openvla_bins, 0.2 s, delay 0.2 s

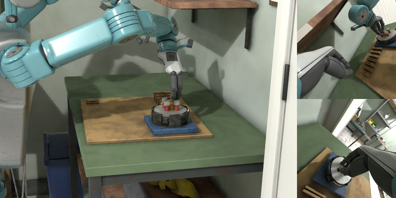R 82 -15 1583, -1 96 29, 13 29 -95, 6, tips 15 36 125, 24 57 126, 6 57 125. L -20 -219 1830, 16 96 24, -95 8 31, 1, tips 16 -35 124, 16 -59 125, 7 -43 74. Base. Camera 561, 1 -96 -29

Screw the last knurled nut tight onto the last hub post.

129 125 127 128 89 116 0 128 129 128 128 128 128 128 128 128 128 128 128 128 128 128 4 128 128 128 128 128 128 128 128 128 128 128 128
